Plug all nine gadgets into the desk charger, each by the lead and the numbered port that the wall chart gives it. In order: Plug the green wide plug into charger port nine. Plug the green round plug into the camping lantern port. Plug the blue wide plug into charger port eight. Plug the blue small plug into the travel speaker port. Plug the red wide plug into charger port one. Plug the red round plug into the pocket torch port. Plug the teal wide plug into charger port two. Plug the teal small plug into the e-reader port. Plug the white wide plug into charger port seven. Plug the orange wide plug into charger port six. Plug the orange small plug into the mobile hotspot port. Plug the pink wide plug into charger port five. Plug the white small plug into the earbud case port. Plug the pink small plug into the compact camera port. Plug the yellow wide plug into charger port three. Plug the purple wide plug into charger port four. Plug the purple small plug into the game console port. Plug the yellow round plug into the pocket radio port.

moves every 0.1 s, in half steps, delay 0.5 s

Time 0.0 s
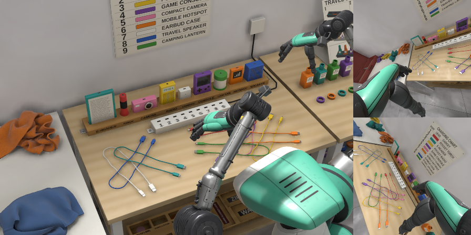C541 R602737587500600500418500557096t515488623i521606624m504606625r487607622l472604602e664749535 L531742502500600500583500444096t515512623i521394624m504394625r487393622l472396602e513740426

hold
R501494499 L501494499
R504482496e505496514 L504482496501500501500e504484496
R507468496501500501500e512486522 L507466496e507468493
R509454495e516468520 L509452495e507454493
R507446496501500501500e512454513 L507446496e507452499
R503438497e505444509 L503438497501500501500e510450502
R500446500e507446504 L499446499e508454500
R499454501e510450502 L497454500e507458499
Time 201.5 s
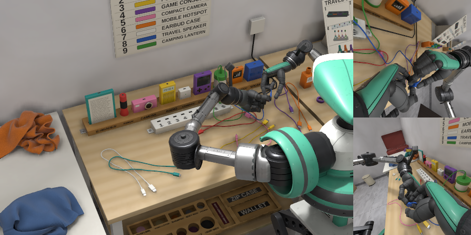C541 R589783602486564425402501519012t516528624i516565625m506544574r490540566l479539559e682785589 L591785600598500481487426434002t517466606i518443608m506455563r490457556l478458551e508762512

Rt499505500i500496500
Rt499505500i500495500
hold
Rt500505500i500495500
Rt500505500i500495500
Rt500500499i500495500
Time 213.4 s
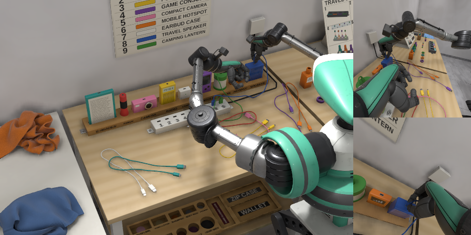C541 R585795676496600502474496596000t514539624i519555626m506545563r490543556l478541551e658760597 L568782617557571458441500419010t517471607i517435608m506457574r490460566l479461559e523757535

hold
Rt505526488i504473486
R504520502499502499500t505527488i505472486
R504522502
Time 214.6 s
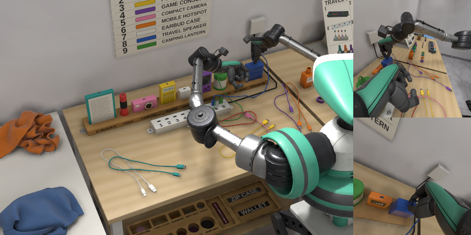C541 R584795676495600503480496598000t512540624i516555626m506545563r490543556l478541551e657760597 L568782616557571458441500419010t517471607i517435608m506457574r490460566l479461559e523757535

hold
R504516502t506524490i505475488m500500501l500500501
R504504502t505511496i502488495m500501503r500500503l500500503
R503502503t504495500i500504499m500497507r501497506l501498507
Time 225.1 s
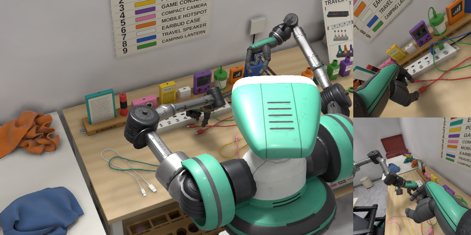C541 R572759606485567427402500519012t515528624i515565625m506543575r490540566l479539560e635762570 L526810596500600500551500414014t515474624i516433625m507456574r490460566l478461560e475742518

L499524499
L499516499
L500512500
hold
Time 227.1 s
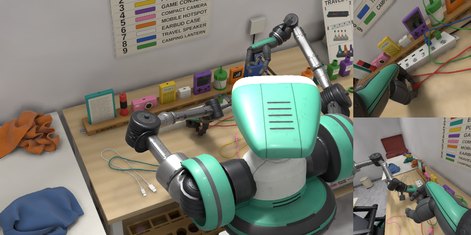C541 R573759606485567427402500519012t515528624i515565625m506543575r490540566l479539560e635762570 L525822595500600500551500414004t515466623i516440624m507456565r490459558l479460552e476748518

L500492500
L500480500
R499498499 L500468500
R493498493 L499452499500500497500e492472494
R486500485 L500442497499500493500
R474500475 L499438493495500483500
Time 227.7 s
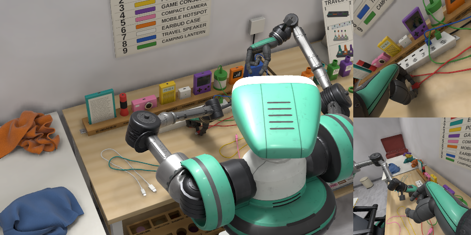C541 R573759606485567427402500519012t515528624i515565625m506543575r490540566l479539560e635762570 L525821595500600500551500414004t515466623i516440624m507455562r490458556l478459551e476748518

R460500466 L498444486493498471500
R448500456 L495454480490498460500
R440502450 L495464477488498451500
R437502447e497516497 L495472474486498447500
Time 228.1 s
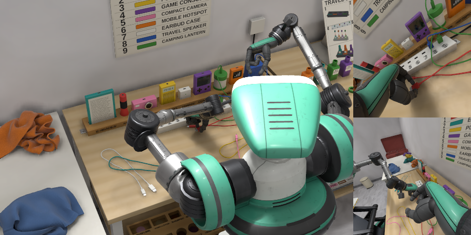C541 R572759606485567427402500519012t515528624i515565625m506543575r490540566l479539560e635762570 L525816595501600500551500414004t515466623i516440624m507455562r490458556l478459551e475745518

R437502447 L495474474486498444500
R440500447 L495476474485496443500e456526453
R441502448 L497476473485496443500
R445508456 L497478473485498443500
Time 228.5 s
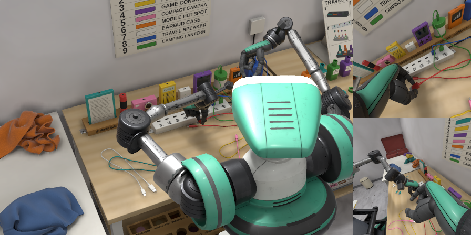C541 R565759600486567427402500519012t515528624i515565625m506543575r490540566l479539560e635766569 L525804593519598496551487415004t515466623i516440624m507455562r490458556l478459551e468742513

R452512463 L497478473485498443500
R463520472 L497480473485498443500
R471528481 L500480473485496443500
R476536486 L501482472487496441500
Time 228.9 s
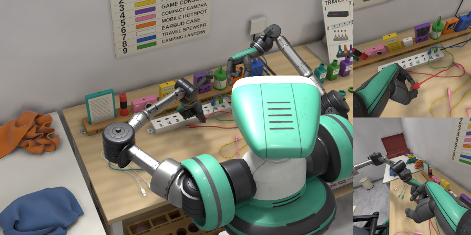C541 R552759589486567427402500519012t515528624i515565625m506543575r490540566l479539560e633769568 L526798587554583488542460419004t515466623i516440624m507455562r490458556l478459551e458747503

R478536491 L501482472486498444500
R482534492 L501484475488498449500
R486528494 L502484479489498456500
R490520495 L502490485491498467500
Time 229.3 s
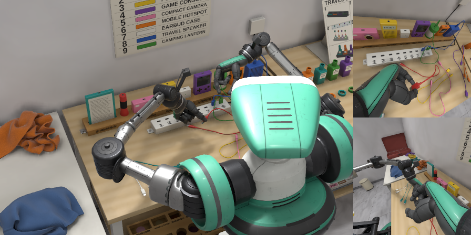C541 R542762581486567427402500519012t515528624i515565625m506543575r490540566l479539560e630772568 L527793581582554482524439425004t515466623i516440624m507455562r490458556l478459551e453755495

R494514497 L502492490495500480500
L500496494498500489500
hold
hold
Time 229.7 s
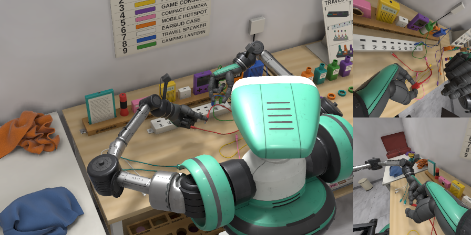C541 R537769579486567427402500519012t515528624i515565625m506543575r490540566l479539560e629776567 L527787576596518480499427431004t515466623i516440624m507455562r490458556l478459551e450764487

hold
hold
hold
R494502497
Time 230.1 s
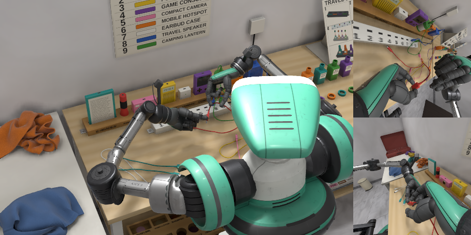C541 R536772578485567427402500519012t515528624i515565625m506543575r490540566l479539560e629778566 L528785574598500481487426434004t515466623i516440624m507455562r490458556l478459551e450768484

R489506494
R481510491500502503500
R476514489498504504500
R475522491497502506500
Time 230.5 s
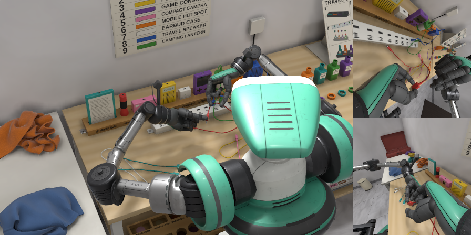C541 R536772578485567427402499519012t515528624i515565625m506543575r490540566l479539560e629778566 L527785574598499481487426434004t515466623i516440624m507455562r490458556l478459551e450769484

R479528495498502504500
R486530499e500508494
R494530500
R499526499
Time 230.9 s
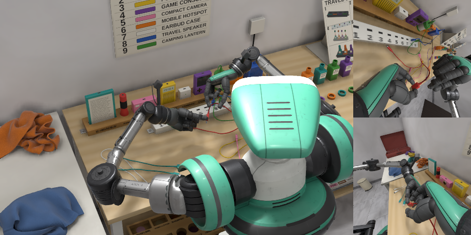C541 R534773577485567427402499520012t515528624i515565625m506543575r490540566l479539560e628778566 L527785574598500481487426434004t515466623i516440624m507455562r490458556l478459551e450769484

R499520496
R497512494
R497508494
hold
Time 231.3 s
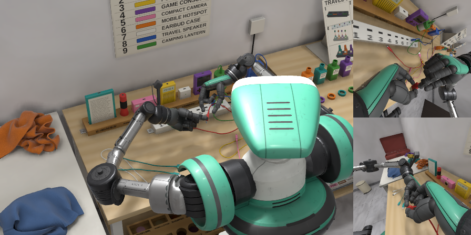C541 R529779576482565427402496521012t515528624i515565625m506543575r490540566l479539560e627781565 L527785574598500481487426434004t515466623i516440624m507455562r490458556l478459551e450769484

hold
R501500499
hold
hold
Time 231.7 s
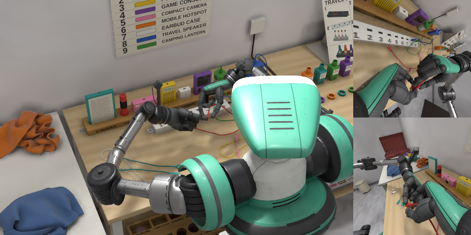C541 R529783575482565427402496521012t515528624i515565625m506543575r490540566l479539560e627783564 L527785574598500481487426434004t515466623i516440624m507455562r490458556l478459551e450768484

hold
hold
hold
hold
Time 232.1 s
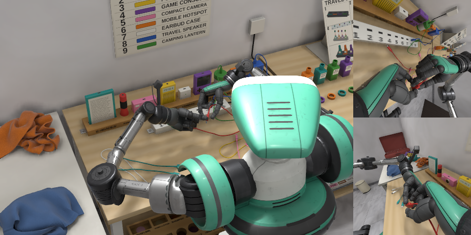C541 R529783575482566427402496521012t515528624i515565625m506543575r490540566l479539560e627783564 L527785574598500481487426434004t515466623i516440624m507455562r490458556l478459551e450768484

hold
R503498500504504504500t500502500i500498500
R506498500507508507500t500504500i501496500
Ri501495500
Rt499504500i500495500
Rt500504500i500496500
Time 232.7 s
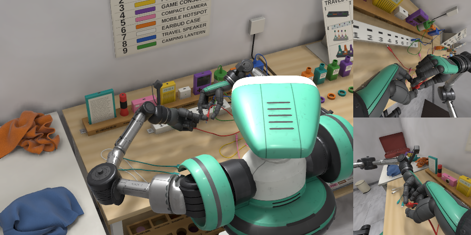C541 R529784575482565427402496521012t515528624i515565625m506543575r490540566l479539560e627783564 L527785574598500481487426434004t515466623i516440624m507455562r490458556l478459551e450768484

Ri500495500
Rt500504500i500495500
Rt500504500i501495500
Rt500501500i500497499
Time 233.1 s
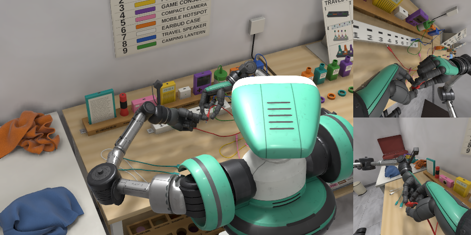C541 R530783575477567429403493525006t515532624i516561625m506543575r490540566l479539560e630784563 L528785574598500481487426434004t515466623i516440624m507455562r490458556l478459551e450768484

Rt500506498i501492497m500500498r500500499l500500499
Rt501511497i502488496m500500497r500500497l500500497
Ri502488496m500500497l501500497
Rt501511497i502488496m500500497r500500497
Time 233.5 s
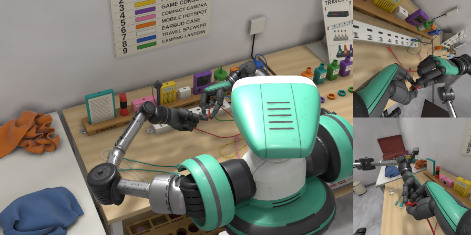C541 R529783575477567429403493525000t515535624i516557626m506543575r490540566l479539560e630784563 L527785574598500481487426434004t515466623i516440624m507455562r490458556l478459551e450768484

Rm500500497r500500497l501501497
Rm500500497
Rm500500497r500500497l500500498 Lt501496499i501505499
Rm500500497r500501497l500500498 Lt500499500i500501500
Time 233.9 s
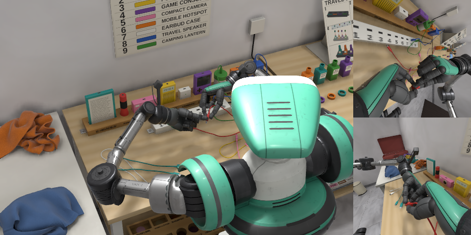C541 R529783575477567429403493525000t515536624i516556626m506544572r490540564l479539558e630784563 L527785574598500481487426434004t515466623i516440624m507455562r490458556l478459551e450768484

Lt500501500i500499500
Rm500500497r500501498l500501498 Lt500501500i500498500
Lt500501500
hold
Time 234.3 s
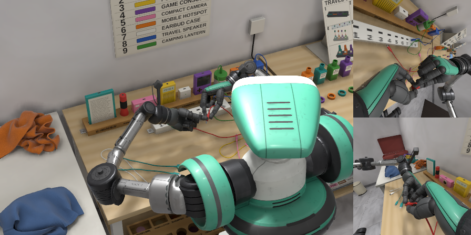C541 R529783575477567429403493525000t515536625i516555626m506544569r490540561l479540555e630784563 L528785574598500481487426434004t515467623i516440624m507455562r490458556l478459551e450768484

Rm500501498r499501499l500501499 Li500501500
R500498500 Lt501502500i500499500m500501503r500501502l500501501
Lt501503501i500498501m500501506l501503503
Rm500500499r500501499 Lt500504501i499497501m500501505r500501506l501501505
L499500499i499497501m500503505r500501504l501501504
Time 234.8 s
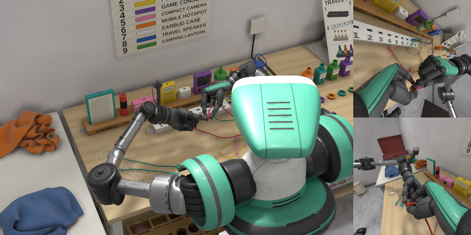C541 R529783575477567429403493524000t515536625i516555626m507544565r490541557l479540552e630784563 L527785574598500481487426434007t514468623i516438624m507455562r490458556l478459551e450768484

L497502497t500502500m500502504
L492506494m499501504r500500502l500500502
L483510491l500500502
R497500500501502499500 L469514488r500500502e492496483
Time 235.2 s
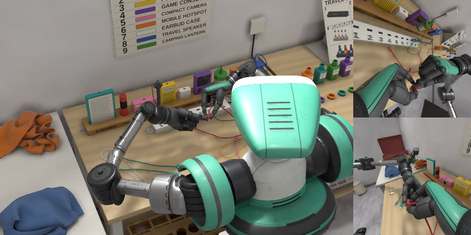C541 R529783575477567429403493524000t515536625i516555626m507545563r490542557l478541551e630784563 L527785574598500481487426434009t515470624i516436625m507456565r490459558l478460553e450768484

R490502504506508495500 L452516490m500499501r500500502l500500502
R478504509510516490500 L435514495503502503500m500499501r500500502
R464506514516524485500 L425510502508506506500m500499501r500500502
R451510518523532478500 L420502508517508512500m500499501
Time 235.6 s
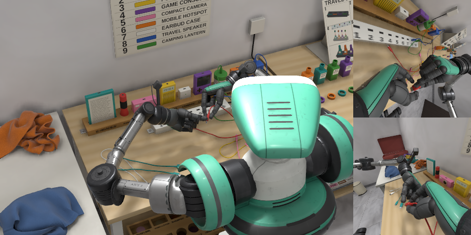C541 R529783575477567429403493524000t515536625i516555626m507545563r490543556l478541551e630784563 L527786573598500481487426434012t515473624i515433626m507458571r490460562l479461557e450769483

R440512520529538473500 L423494514522512518500m500499501
R431512523532544470500 L429488517529514522500m500499501
R428512523532546470500 L436486519534518525500
R427514524532546470500 L438484519537520528500
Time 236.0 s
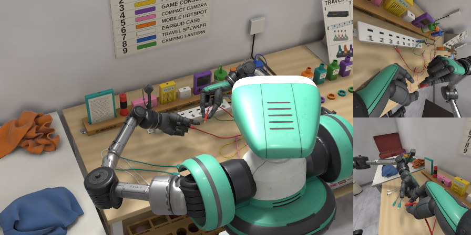C541 R527784576476570433405495529000t515536625i516555626m507545563r490543556l478541551e630783563 L518789572598500481487426434013t515473624i515433626m506458572r490460565l478461559e449768480

R427516524534546469500 L440482520537520528500e502476523
R427516524532546467500 L440482520539518527500e501476518
R428516526531546469500 L440484518539518527500
R432516530529540473500 L440484518537518528500
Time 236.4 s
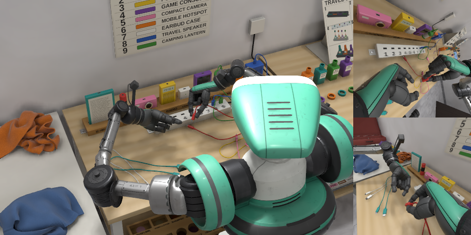C541 R516787581475585453415504552000t515536625i516555626m507545563r490543556l478541551e624777567 L502789574596514474490435425013t515473624i515433626m506457574r490460566l478461560e449767481

R439520537525532480500 L441484516537518528500
R450526546519524485500 L443482518537518528500
R463532551510514490500 L441484516537520528500
R474534546506506495500 L444486516536518527500
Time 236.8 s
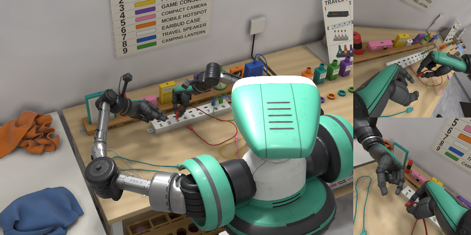C541 R501791587485597479436507577000t515536625i516555626m507545563r490543556l478541551e606769570 L489787578587540469489455411013t515473624i515433626m506457574r490460566l478461560e449763486

R483534535 L450488514532516522500
R491530519 L463490510525512518500
R497522508 L474490508518510513500
R500514503 L484494504511506509500
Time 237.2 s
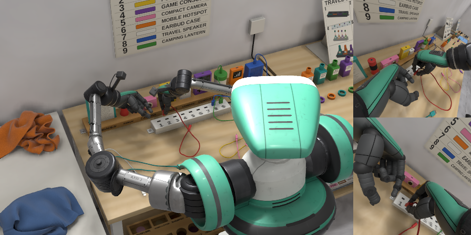C541 R489796595497600497456501590000t515536625i516555626m507545563r490543556l478541551e586762566 L476784582573563473484478404013t515473624i515433626m506457574r490460566l478461560e450760489

R500506500
hold
hold
hold
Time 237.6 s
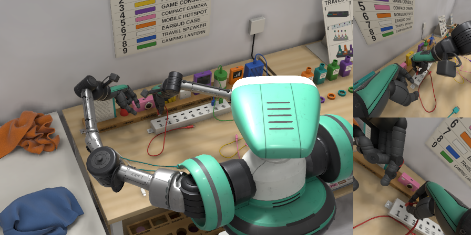C541 R485802603500600499459500591000t515536625i516555626m507545563r490543556l478541551e579762562 L465783585559579481475496403013t515473624i515433626m506456574r490460566l478461560e451758491

hold
R499504499496504498500e493488498
R497510500494506497500e486484494
R496512501496506498500e487486495
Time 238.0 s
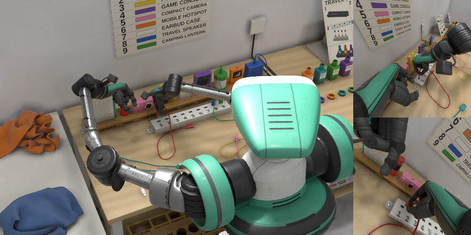C541 R485804603500600500459500591000t515536625i516555626m507545563r490543556l478541551e579763562 L463782586555582484472500404013t515473624i515433626m506456574r490460566l478461560e451757491

R497514500e496494498
R500510500e499494501
R500506500e501494501
hold
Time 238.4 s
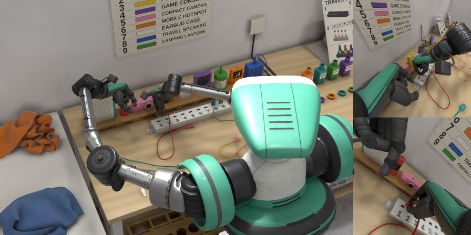C541 R485805603500600498460502592000t515536625i516555626m507545563r490543556l478541551e579762562 L463782586555582484472500404013t515473624i515433626m506456574r490460566l478461560e451757491

R501502499
hold
hold
hold
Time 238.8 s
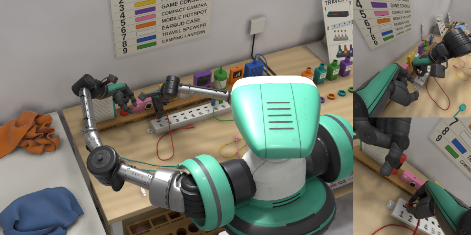C541 R484807603501600497462503592000t515536625i516555626m507545563r490543556l478541551e577760561 L463782586555582484472500404013t515473624i515433626m506456574r490460566l478461560e451757491

R500502500499502499500t501514495i502486495
R500506500499504499500i503485494e494492497
R500506500e494488500
R500506500500504500500t502514495e497490500
R500506500e497492500
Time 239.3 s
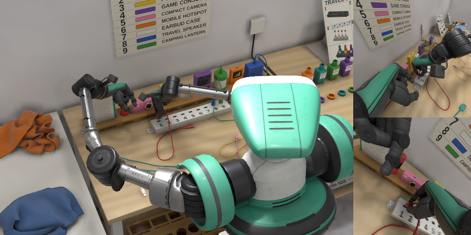C541 R484808603501600497462503592000t515536625i516555626m507545563r490543556l478541551e577760562 L463782586555582484472500404013t515473624i515433626m506456574r490460566l478461560e451757491

R500508500500502500500e497494500
R500510500500502500500e497494500
R501512499e497496500
R501512499
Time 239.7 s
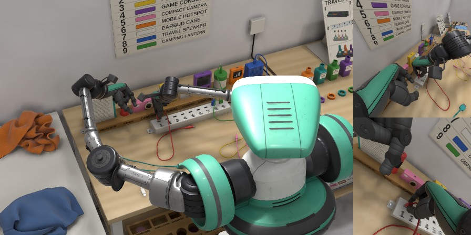C541 R484809603501600496464504593000t514536624i517555626m507545563r490543556l478541551e576759561 L463782586555582484472500404013t515473624i515433626m506456574r490460566l478461560e451757491

hold
hold
R501510499501516501500t503522492i503478491m500500501
R500512497501526501500t504528488i504472486
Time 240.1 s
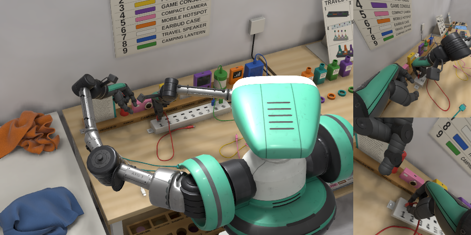C541 R484810603501600496465504594000t514536624i518555626m507545563r490543556l478541551e576757561 L463782585555582484472500404013t515473624i515433626m506456574r490460566l478461560e451757491

R500514497501522501500
R500516497t505528487i506472485m500500499
R501520499m500500499
R501522499
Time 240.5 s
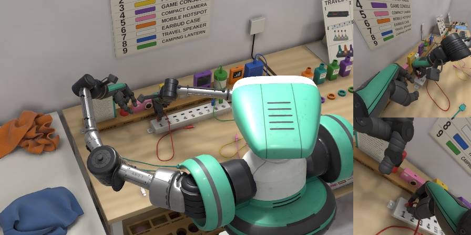C541 R484810603501600496466504594000t514536624i517554626m507545563r490543556l478541551e576757561 L463782585555582484472500404013t515473624i515433626m506456574r490460566l478461560e451757491

R501526499
R501526499
R501520499
hold
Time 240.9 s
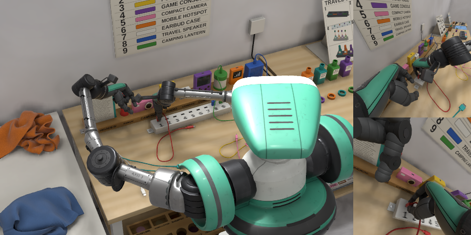C541 R484811603499600498478502598000t513537624i516554626m507545563r490543556l478541551e573757560 L463782585555582484472500404013t515473624i515433626m506456574r490460566l478461560e451757491

hold
R501510499t506527488i506473486
R501504499t505520492i504481491m500500502r500499502l500500501
R500502500t503504498i501498497m500499504r500499503l500499503
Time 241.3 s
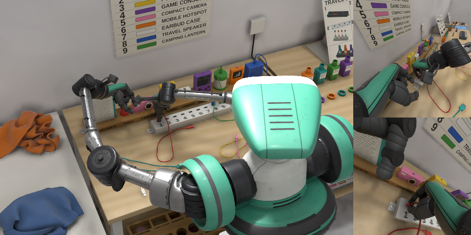C541 R484812603499600498478502598000t512537624i516554625m507545563r490543556l478541551e573758559 L464782585555582484472500404013t515473624i515433626m506456574r490460566l478461560e451757491

Rt502493501i499510500m500499509r500498508l500499505
R501496499t503491501i499511501m500499506r500499505l500499504
R501488499t502491501i498511501
R501474499t500496500i499504500m499500503r500500502l500500502 L500500500
R502464496
